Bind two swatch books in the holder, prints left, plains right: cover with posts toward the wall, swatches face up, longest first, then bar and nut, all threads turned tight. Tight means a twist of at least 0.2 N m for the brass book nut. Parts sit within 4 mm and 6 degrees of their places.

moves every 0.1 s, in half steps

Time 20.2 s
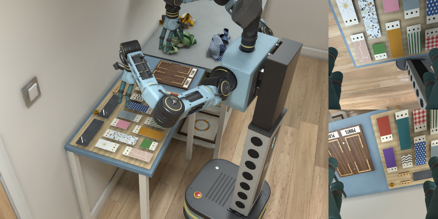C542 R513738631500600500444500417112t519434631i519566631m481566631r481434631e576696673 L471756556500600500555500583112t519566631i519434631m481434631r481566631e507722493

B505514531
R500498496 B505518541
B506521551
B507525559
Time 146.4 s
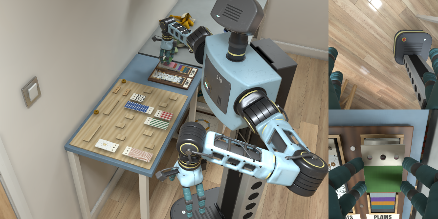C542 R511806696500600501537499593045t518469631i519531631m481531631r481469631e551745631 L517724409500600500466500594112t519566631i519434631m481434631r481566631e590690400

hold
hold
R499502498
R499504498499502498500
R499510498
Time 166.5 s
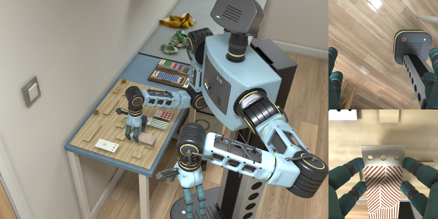C542 R474804548499600499537501593046t518470630i519531631m481531631r481470631e543772574 L517724408500600500466500594112t519566631i519434631m481434631r481566631e590690400

R535496657e551494577
R536500659503500498500e552488574
R535500662e550486571
R533500663e547482565
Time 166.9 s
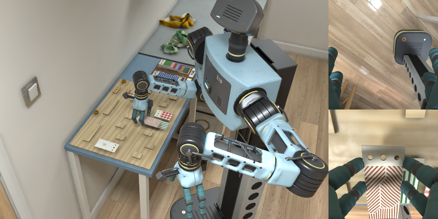C542 R480804573500600500537500593046t518470630i519531631m481531631r481470631e552770586 L517724408500600500466500594112t519566631i519434631m481434631r481566631e590690400

R533500663e544478560
R534500660e540476558
R534500660
R534500660
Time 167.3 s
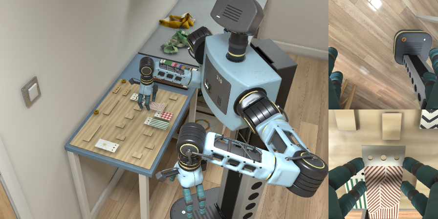C542 R485804600500600500537500593046t518470630i519531631m481531631r481470631e559767596 L517724408500600500466500594112t519566631i519434631m481434631r481566631e590690400

R535500662
R535500662502500499500
R536500659
R534500660e504472555
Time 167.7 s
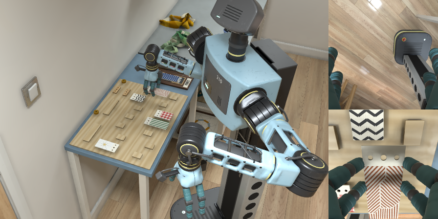C542 R491804627501600500536500593046t518470630i519531631m481531631r481470631e562763604 L517724408500600500466500594112t519566631i519434631m481434631r481566631e590690400

R534500660e499470558
R536500659e494468561
R534500656e487468558
R530500642
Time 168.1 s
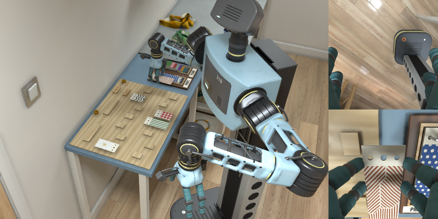C542 R497804653501600499536500593046t518470630i519531631m481531631r481470631e561758614 L517724408500600500466500594112t519566631i519434631m481434631r481566631e590690400

R527500623
R521504594
R516510564
R509512536
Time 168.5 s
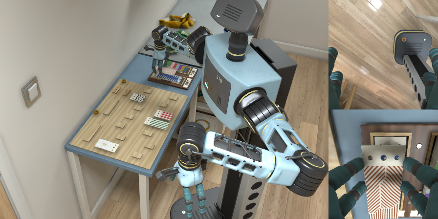C542 R501805671501600499537500593046t518470630i519531631m481531631r481470631e558754620 L517724409500600500466500594112t519566631i519434631m481434631r481566631e590690400

R504512516
R503508505
hold
hold
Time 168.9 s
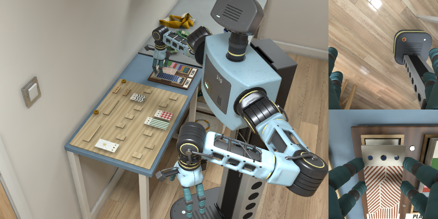C542 R501806673501600500537499593046t518470630i519531631m481531631r481470631e557754621 L517724408500600500466500594112t519566631i519434631m481434631r481566631e590690400

hold
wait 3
R501498497
hold
hold
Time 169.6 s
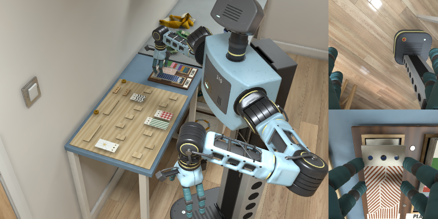C542 R501806672501600501537499593046t518470630i519531631m481531631r481470631e557754621 L517724408500600500466500594112t519566631i519434631m481434631r481566631e590690400

R502500499
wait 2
R503504501
R503506501501500502500
R502512499
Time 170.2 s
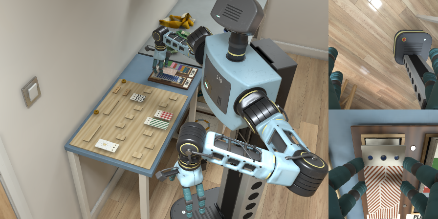C542 R501807672500600501537499593046t518470630i519531631m481531631r481470631e557754621 L517724408500600500466500594112t519566631i519434631m481434631r481566631e590690400

R502514499
R500512500
hold
hold
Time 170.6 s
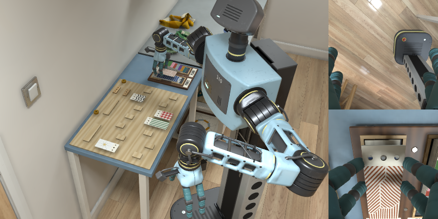C542 R501809672500600501537499593046t518470630i519531631m481531631r481470631e557754620 L517724408500600500466500594112t519566631i519434631m481434631r481566631e590690400

hold
R502504499
R502510499
R502522499
R501528502
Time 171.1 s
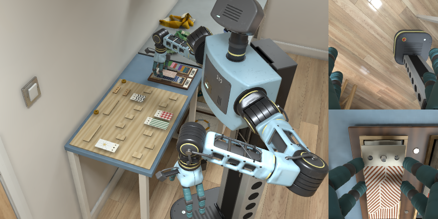C542 R501811672500600501537499593046t518470630i519531631m481531631r481470631e557755620 L517724408500600500466500594112t519566631i519434631m481434631r481566631e590690400

R501528502
R503522501t500508499i500484497m500484497r500515497
R502512499t500503500i500495499m500495499r500505499
Rt500499500i500501500m500501500r500499500
